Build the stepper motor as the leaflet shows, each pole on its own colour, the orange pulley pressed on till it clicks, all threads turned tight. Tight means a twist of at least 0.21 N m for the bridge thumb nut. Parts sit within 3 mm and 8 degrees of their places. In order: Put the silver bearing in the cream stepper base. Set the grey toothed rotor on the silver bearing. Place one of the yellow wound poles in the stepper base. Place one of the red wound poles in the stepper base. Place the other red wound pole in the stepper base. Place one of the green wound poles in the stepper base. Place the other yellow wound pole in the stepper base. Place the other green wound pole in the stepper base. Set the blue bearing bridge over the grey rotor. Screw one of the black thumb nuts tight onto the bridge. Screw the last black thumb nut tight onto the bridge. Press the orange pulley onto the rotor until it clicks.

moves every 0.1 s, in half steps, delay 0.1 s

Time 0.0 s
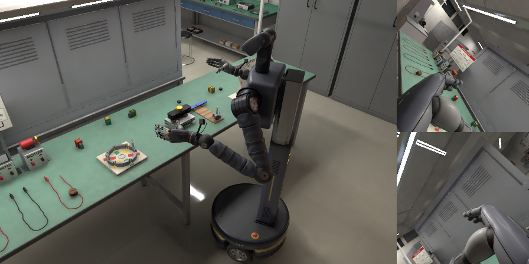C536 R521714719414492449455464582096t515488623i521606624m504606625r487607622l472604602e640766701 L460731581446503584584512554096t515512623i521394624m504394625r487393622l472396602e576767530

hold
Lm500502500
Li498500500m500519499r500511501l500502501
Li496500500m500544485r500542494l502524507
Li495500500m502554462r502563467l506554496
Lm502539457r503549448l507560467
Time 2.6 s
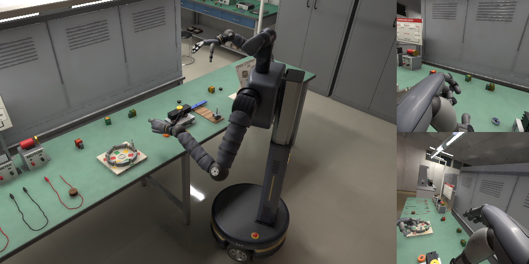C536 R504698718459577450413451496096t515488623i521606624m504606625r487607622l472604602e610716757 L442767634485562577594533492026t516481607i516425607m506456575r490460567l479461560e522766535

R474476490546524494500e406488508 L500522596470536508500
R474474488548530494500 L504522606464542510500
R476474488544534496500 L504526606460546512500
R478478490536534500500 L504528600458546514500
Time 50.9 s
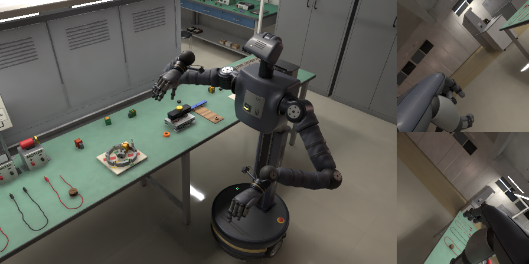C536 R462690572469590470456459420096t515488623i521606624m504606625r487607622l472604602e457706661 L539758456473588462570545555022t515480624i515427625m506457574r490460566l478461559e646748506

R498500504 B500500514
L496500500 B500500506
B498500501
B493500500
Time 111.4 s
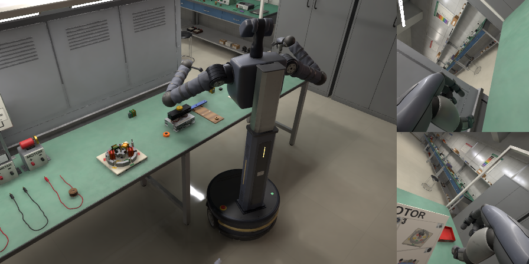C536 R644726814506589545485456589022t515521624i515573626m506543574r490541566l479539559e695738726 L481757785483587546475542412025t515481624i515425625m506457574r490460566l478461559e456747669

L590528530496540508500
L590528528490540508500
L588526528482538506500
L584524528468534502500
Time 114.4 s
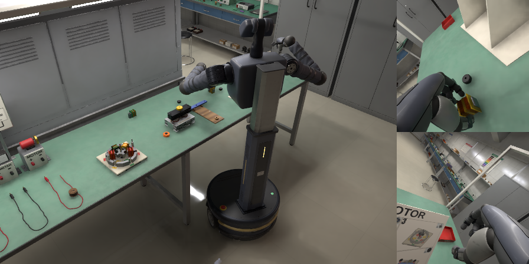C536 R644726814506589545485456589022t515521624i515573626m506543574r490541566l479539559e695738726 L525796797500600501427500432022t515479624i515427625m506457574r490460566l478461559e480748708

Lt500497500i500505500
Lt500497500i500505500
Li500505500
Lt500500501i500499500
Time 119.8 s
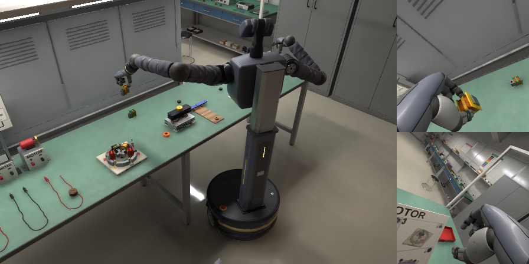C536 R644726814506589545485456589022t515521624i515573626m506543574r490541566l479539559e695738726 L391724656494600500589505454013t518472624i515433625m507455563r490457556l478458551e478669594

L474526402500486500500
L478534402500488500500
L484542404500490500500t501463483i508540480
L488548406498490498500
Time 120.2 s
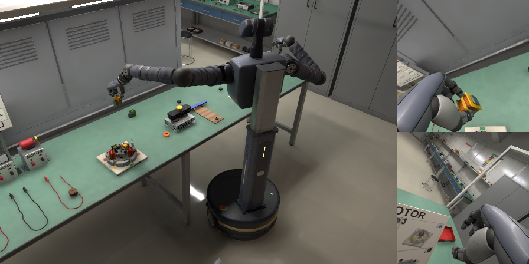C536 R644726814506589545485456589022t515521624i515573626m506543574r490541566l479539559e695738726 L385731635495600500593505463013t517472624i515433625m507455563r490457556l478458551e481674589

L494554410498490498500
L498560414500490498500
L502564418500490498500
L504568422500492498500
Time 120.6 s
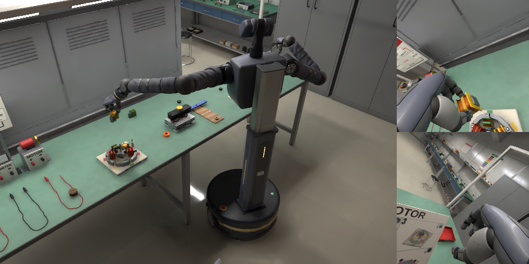C536 R644726814506589545485456589022t515521624i515573626m506543574r490541566l479539559e695738726 L384744615497600500595503470013t516472624i515433625m507455563r490457556l478458551e484682585

L508572424500494498500
L510574428500494498500
L512576432
L514574438500496498500
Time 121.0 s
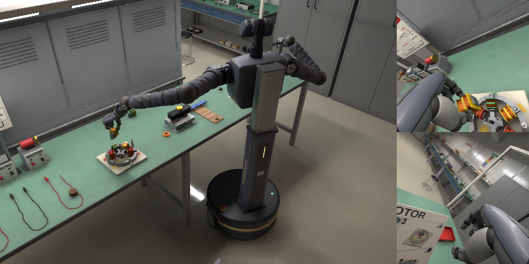C536 R644725814506589545485456589022t515521624i515573626m506543574r490541566l479539559e695738726 L385759600498600500597502474013t516472624i515433625m507455563r490457556l478458551e485691583

L514564448
L512552462
L506538480
L502526494
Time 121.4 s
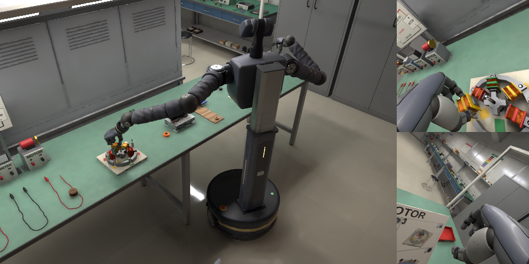C536 R644725814506589545485456589022t515521624i515573626m506543574r490541566l479539559e695738726 L388775588499600500597501476013t516472624i515433625m507455563r490457556l478458551e487704581

L500514500
L500508502
L500502502500498500500
hold
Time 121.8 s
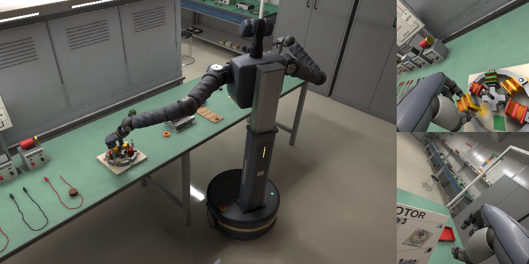C536 R644725814506589545485456589022t515521624i515573626m506543574r490541566l479539559e695738726 L388778588499600500597501476013t516472624i515433625m507455563r490457556l478458551e487705582

hold
hold
hold
L500506498500504500500
L498514496498506500500
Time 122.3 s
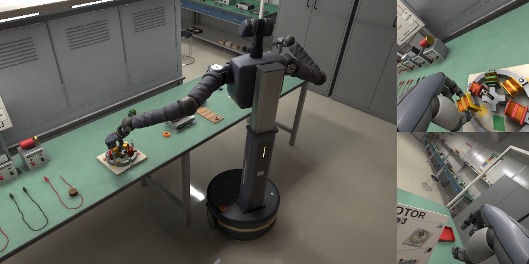C536 R644726814506589545485456589022t515521624i515573626m506543574r490541566l479539559e695738726 L388779588499600500597501476013t516472624i515433625m507455563r490457556l478458551e486705582

L498516496
L500514498
L500514500
L502514500
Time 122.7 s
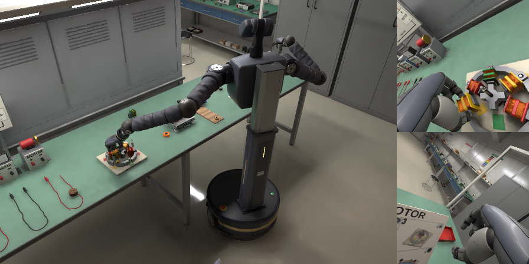C536 R644725814506589545485456589022t515521624i515573626m506543574r490541566l479539559e695738726 L388783587499600499597500474013t516472624i515433625m507455563r490457556l478458551e485709582

L502518500
L500522500
L500522500
L500522500
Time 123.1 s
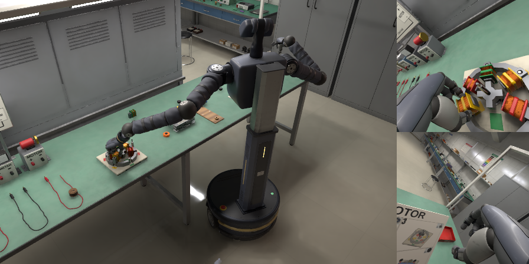C536 R644725814506589545485456589022t515521624i515573626m506543574r490541566l479539559e695738726 L388787587499600499597500474013t515472624i515433625m507455563r490457556l478458551e485712583

L500518500
L502516502
L502508500
hold
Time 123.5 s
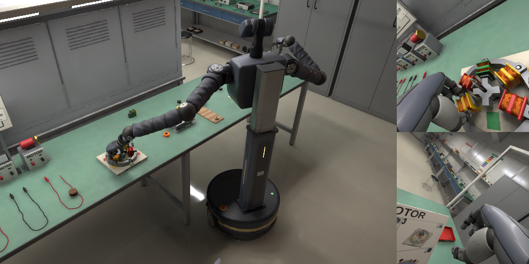C536 R644725814506589545485456589022t515521624i515573626m506543574r490541566l479539559e695738726 L388792587499600499597501474013t515472624i515433625m507455563r490457556l478458551e484715584

hold
hold
Lt501480494i504522493
L500498500t501500500i500501500
Lt500501500i499498500
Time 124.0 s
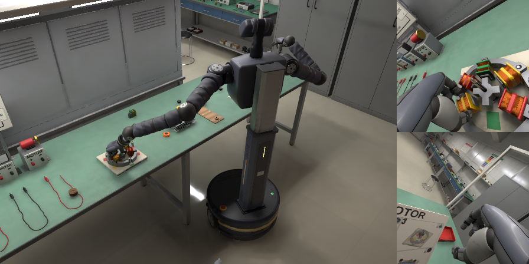C536 R644726814506589545485456589022t515521624i515573626m506543574r490541566l479539559e695738726 L388792587499600499597501474014t515473624i516433625m507455563r490457556l478458551e484715584

Lt500502500i499497500e498496500
L500496500t500502500i500497500
Lt500505500i500495500m500501503r500501502l500501501
L500494500i500497500m500501506r500503503l501502505
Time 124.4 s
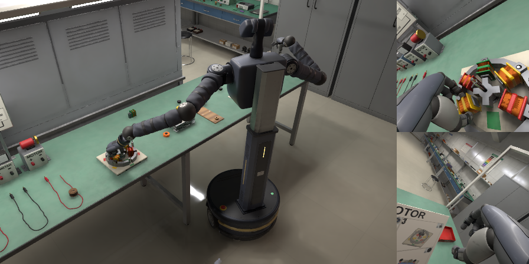C536 R644726814506589545485456589022t515521624i515573626m506543574r490541566l479539559e695738726 L388791587499600499597501474019t515476624i515429626m507455563r490457556l478458551e484714584

L500488500t500503500i500499500m500500506r500502506l500501504
L500472500m500500506r500501504l501502504
L500458500m500501505l501501504
L502452500t501500500m500501504r500500502l501500504
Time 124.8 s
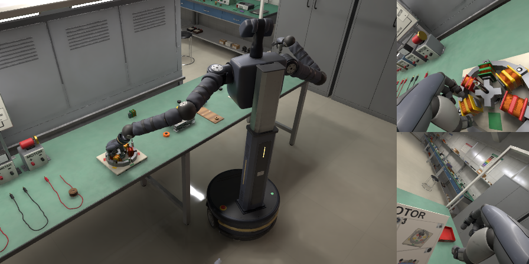C536 R644726814506589545485456589022t515521624i515573626m506543574r490541566l479539559e695738726 L388787587499600499597500474023t514480624i515427626m507456571r490460562l478461556e485711583

L500452502500502500500r500500502
L486446514498504502500r500500502e496466500
L470438526496506506500t500499500r500500502l500500501e482460506
L460428538496510508500r500500502
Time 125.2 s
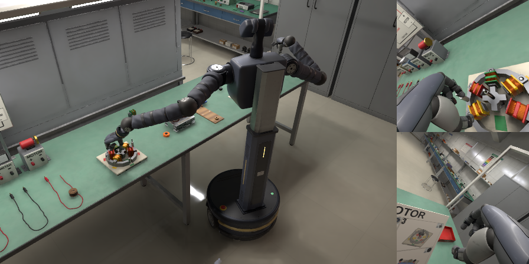C536 R644725814506589545485456589022t515521624i515573626m506543574r490541566l479539559e695738726 L386775589498600498596502472023t515480624i515427626m507457573r490460564l479461559e484703583

L456420546494512508500m500500501
L458418552492512508500
L460418558492512508500
L462420562494514508500
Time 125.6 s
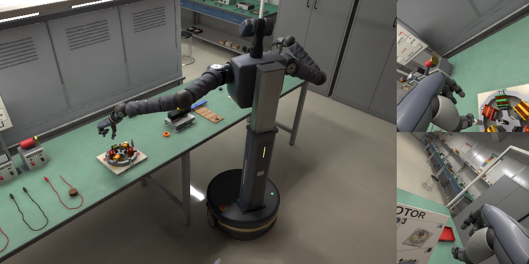C536 R644726814506589545485456589022t515521624i515573626m506543574r490541566l479539559e695738726 L376758599491599493593506464022t515479624i515427626m507457574r490460566l479461560e479694586

L464422564494514506500
L468426568494514506500
L470428572494514508500
L474430578494514508500
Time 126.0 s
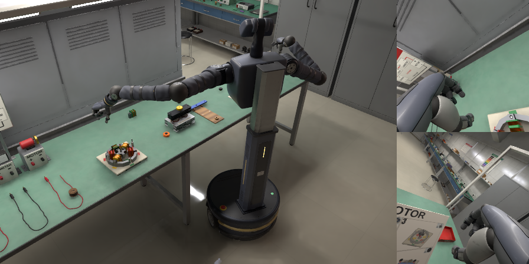C536 R644726814506589545485456589022t515521624i515573626m506543574r490541566l479539559e695738726 L368741614485598490588508453022t515479624i515427626m507457574r490460566l479461560e472688591

L476434582494516506500
L480438584494516506500
L482442586496516506500
L486444592496516506500
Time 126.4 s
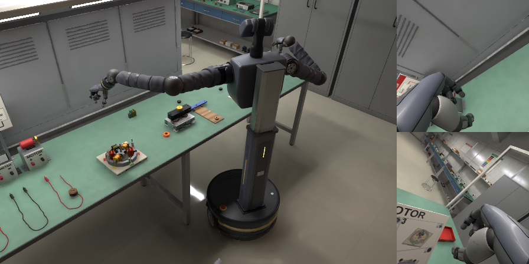C536 R644726814506589545485456589022t515521624i515573626m506543574r490541566l479539559e695738726 L364728630480597487582510444022t515479624i515427626m507457574r490460566l479461560e467685596

L490450586496514504500e472486536
L496472554498508502500
hold
L500498498
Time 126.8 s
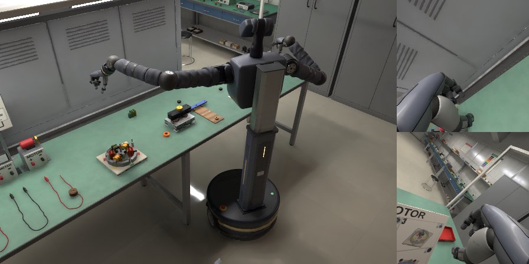C536 R644726814506589545485456589022t515521624i515573626m506543574r490541566l479539559e695738726 L361718647476596487576510436022t515479624i515427626m507457574r490460566l479461560e462683603

hold
L500496506500502500500
L500482544498508502500
L500466582496514504500
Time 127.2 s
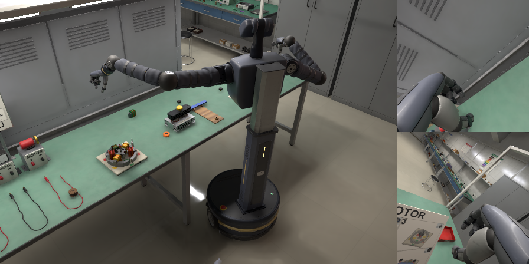C536 R644725814506589545485456589022t515521624i515573626m506543574r490541566l479539559e695738726 L361717647476596487576511436022t515479624i515427626m507457574r490460566l479461560e461683604

L502464600496516504500
L506468604496516504500
L510472604498518502500
L516476602500518502500
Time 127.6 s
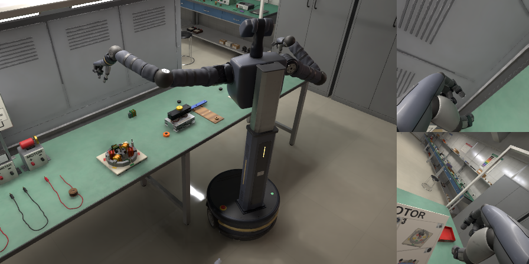C536 R644726814506589545485456589022t515521624i515573626m506543574r490541566l479539559e695738726 L362709670471595487567510426022t515479624i515427626m507457574r490460566l479461560e453685615

L520482602500518502500
L524486604500518502500
L528492604500516500500
L532498602502516500500
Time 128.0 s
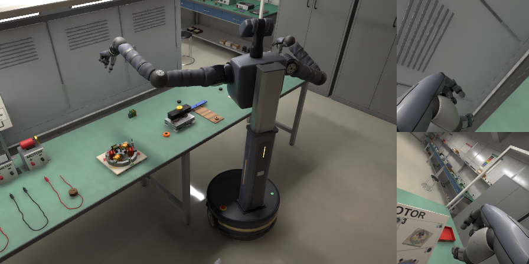C536 R644726814506589545485456589022t515521624i515573626m506543574r490541566l479539559e695738726 L366706690469595491557511419022t515479624i515427626m507457574r490460566l479461560e447692624

L538504598502516500500
L542506596504516498500
L548514594506514496500
L550524590506512496500
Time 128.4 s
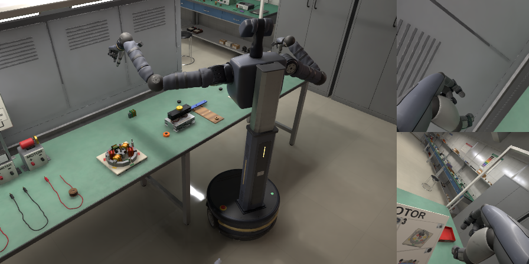C536 R644726814506589545485456589022t515521624i515573626m506543574r490541566l479539559e695738726 L374706712469595496547512413022t515479624i515427626m507457574r490460566l479461560e442706642

L552536582506512494500
L554548576510510492500
L552562562512504490500
L546576546514500488500
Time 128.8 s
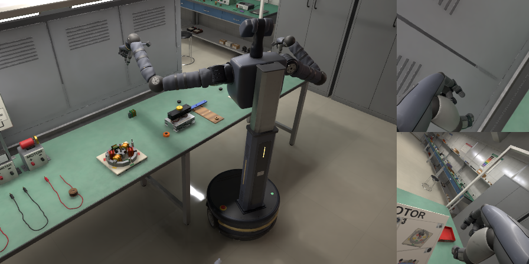C536 R644726814506589545485456589022t515521624i515573626m506543574r490541566l479539559e695738726 L388716733474597505540515410022t515479624i515427626m507457574r490460566l479461560e442714648

L536590522514494488500
L522600500512488488500
L510600480510484490500e508440424
L502600466508482490500
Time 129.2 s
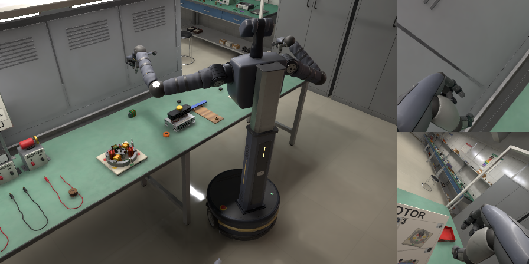C536 R644726814506589545485456589022t515521624i515573626m506543574r490541566l479539559e695738726 L395736737482598513547520414022t515479624i515427626m507457574r490460566l479461560e444710636

L498598456506482492500e508378460
L494596450504482492500
L488590442502480494500
L488590438502480494500
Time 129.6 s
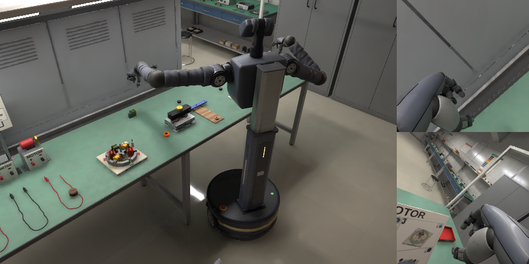C536 R644726814506589545485456589022t515521624i515573626m506543574r490541566l479539559e695738726 L394757727486598514560520422022t515479624i515427626m507457574r490460566l479461560e445691630

L488582438500482494500
L490572442500482496500
L492558452500486498500
L496542466498490498500
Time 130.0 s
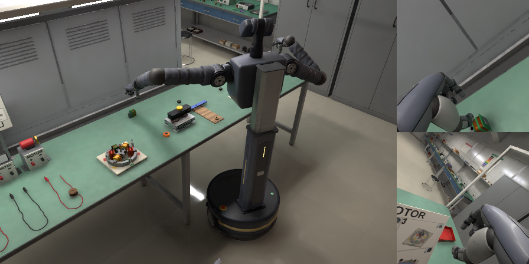C536 R644726814506589545485456589022t515521624i515573626m506543574r490541566l479539559e695738726 L392773715487598513569518430022t515479624i515427626m507457574r490460566l479461560e445691629

L496522480498494500500
hold
L500500500
hold
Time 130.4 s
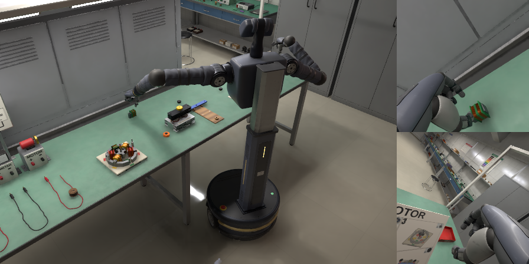C536 R644726814506589545485456589022t515521624i515573626m506543574r490541566l479539559e695738726 L391779710487598512572517433022t515479624i515427626m507457574r490460566l479461560e445692629

L500502500t500503500i500498500
L494520500
L490538502
L490550504
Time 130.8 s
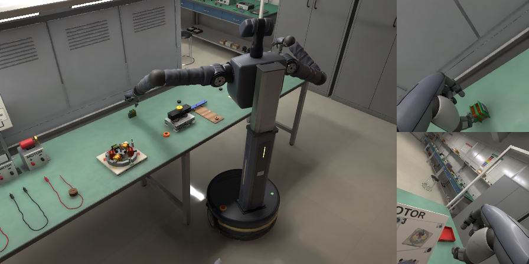C536 R644726814506589545485456589022t515521624i515573626m506543574r490541566l479539559e695738726 L390782710487598512572517433025t515481624i515425626m507457574r490460566l479461560e445696629

L490550504500502500500
L492544504
L494536504
L496526504
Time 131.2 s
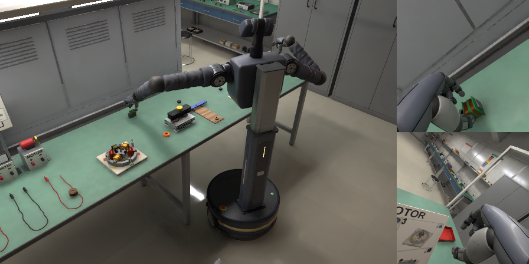C536 R644726814506589545485456589022t515521624i515573626m506543574r490541566l479539559e695738726 L388792711488599512572517433026t515482624i515425626m507457574r490460566l479461560e444705631

L498516502
hold
L500502500
hold
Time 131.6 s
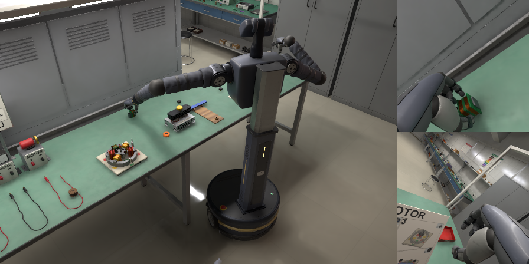C536 R644726814506589545485456589022t515521624i515573626m506543574r490541566l479539559e695738726 L388795711487598512572517433026t515482624i515425626m507457574r490460566l479461560e444707632

hold
Lt500496500i500505500
L500502500t500495500i500506500
Lt500495500i500506500
Lt500496500i500506500
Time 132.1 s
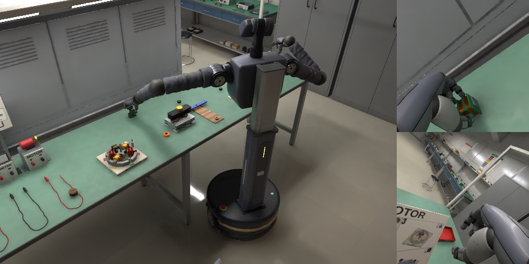C536 R644726814506589545485456589022t515521624i515573626m506543574r490541566l479539559e695738726 L388796712487598512572517433021t515479624i515429626m507457574r490460566l479461560e444708632

Lt500497500i500506500
Lt500497500i500501499
Lt500493499i501510498m500500499
Lt502478493i504525491m500500497r500500498l500500498
Lt504464486i507537483r500500497l501500497
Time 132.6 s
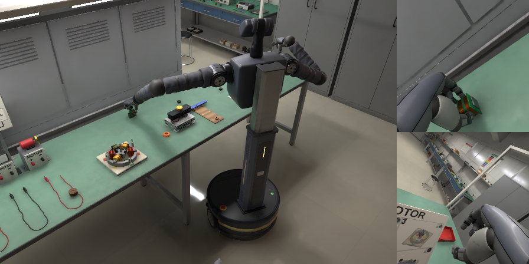C536 R644726814506589545485456589022t515521624i515573626m506543574r490541566l479539559e695738726 L388796712487598512572517433016t515475624i515432626m507457574r490460566l479461560e444708632

L500498500t505461483i508539480m500500497r500500497
L500492500t504460482i508540479m500500497r500500497l501499497
L500482500m500500497r500500497
L500466500m500500497r500500497l500500498
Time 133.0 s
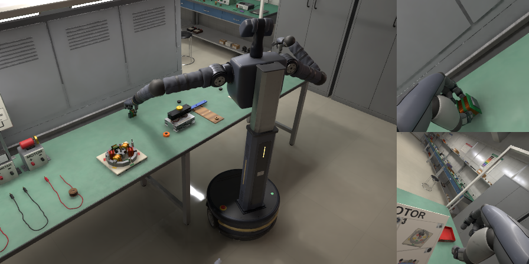C536 R644726814506589545485456589022t515521624i515573626m506543574r490541566l479539559e695738726 L388795711488599512572517433013t515474624i515434625m507456570r490460562l479460556e444707632

L502456498500498502500m500500497r500500497l500500498
L504460478500492506500
L508470458502488510500m500500497r500499498l500499498
L512472442504482514500e512444474
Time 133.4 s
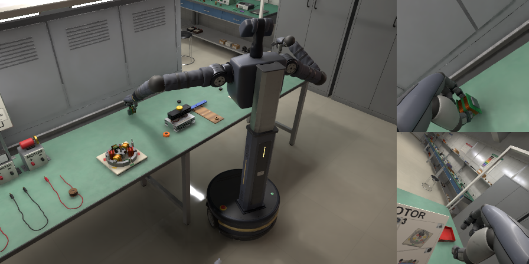C536 R644726814506589545485456589022t515521624i515573626m506543574r490541566l479539559e695738726 L388787708484598511574520436013t515473624i515434625m507456566r490460559l479460553e445697629

L514466424506474520500
L516460412508466528500m500499498r500499499l500499498
L520458406510462530500
L518456406510462526500
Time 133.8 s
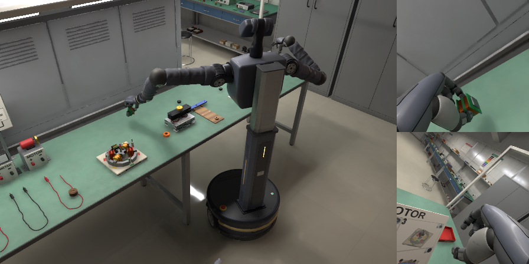C536 R644725814506589545485456589022t515521624i515573626m506543574r490541566l479539559e695738726 L390781694468594511580533450013t515473624i515434625m507456564r490459557l478459552e448688624

L516456406510464522500r499499499
L514458404508464516500e524464474
L512460402508462506500
L512462402508462500500
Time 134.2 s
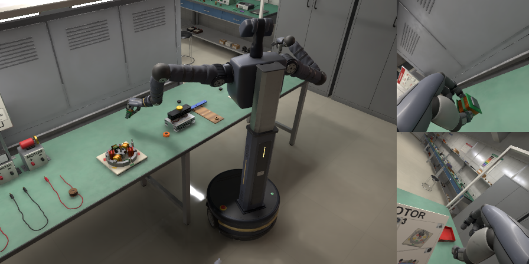C536 R644726814506589545485456589022t515521624i515573626m506543574r490541566l479539559e695738726 L393770670449586506584551480013t515473624i515434625m507455563r490458556l478458551e455676616

L512464402506464498500
L512464402506464498500
L512468400506464500500
L512472398506464502500
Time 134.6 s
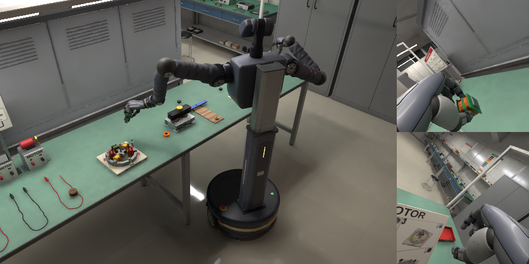C536 R644726814506589545485456589022t515521624i515573626m506543574r490541566l479539559e695738726 L396763648450586497586550507013t515473624i515434625m507455563r490458556l478458551e462666611

L510478398506464502500e530468488
L510482398506464498500e528470492
L510490396508464490500e530470492
L508498396510464482500e528470494
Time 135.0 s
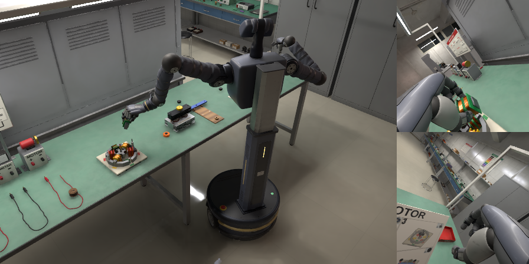C536 R644725814506589545485456589022t515521624i515573626m506543574r490541566l479539559e695738726 L398759625453587488581548532013t515473624i515434625m507455563r490458556l478458551e469659608

L508510396510462476500e516476502
L506524402510462474500e500486512
L504542412512464472500e480502522
L502554426512468474500
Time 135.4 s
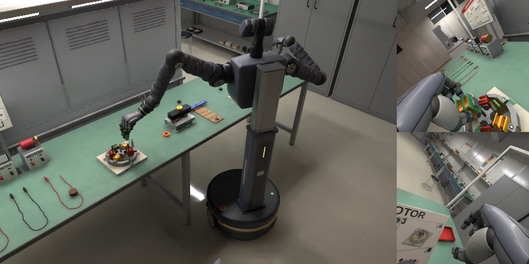C536 R644726814506589545485456589022t515521624i515573626m506543574r490541566l479539559e695738726 L400762605470594485576533555013t515473624i515434625m507455563r490458556l478458551e471657609

L502554446508476480500
L502548466504484488500
L502536484
L502524496498498498500
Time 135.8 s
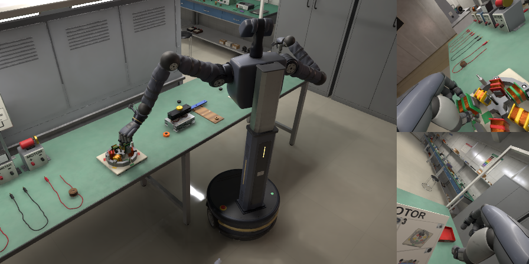C536 R644725814506589545485456589022t515521624i515573626m506543574r490541566l479539559e695738726 L401774592487598488568517571013t515473624i515434625m507455563r490458556l478458551e464662613

L502514502
L500506500
L500502500
hold
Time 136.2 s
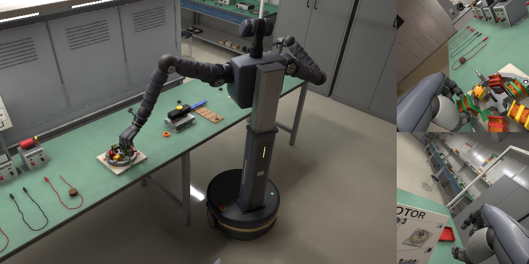C536 R644726814506589545485456589022t515521624i515573626m506543574r490541566l479539559e695738726 L401778591488599487568517571013t515473624i515434625m507455563r490458556l478458551e462665613

hold
L498506500502500498500
L494512500504500498500
L496514500504500498500
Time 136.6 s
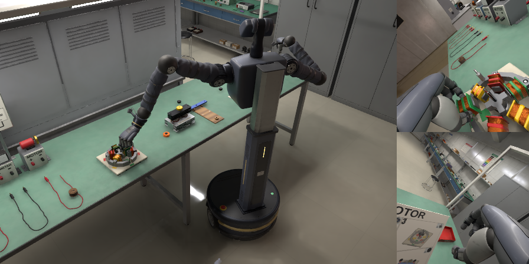C536 R644726814506589545485456589022t515521624i515573626m506543574r490541566l479539559e695738726 L400780592489599489568515572013t515473624i515434625m507455563r490458556l478458551e461667613

L500514500
L502516500
L500516500
L500518500
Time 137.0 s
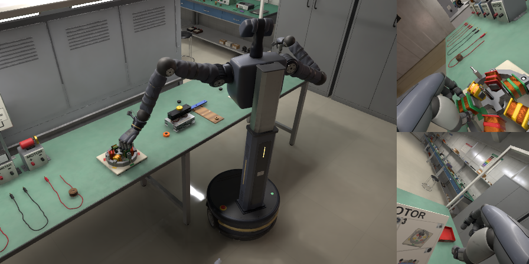C536 R644726814506589545485456589022t515521624i515573626m506543574r490541566l479539559e695738726 L400784591490599490568514572013t515473624i515434625m507455563r490458556l478458551e459670613

L500522500
L500522500
L502522502
L502520500
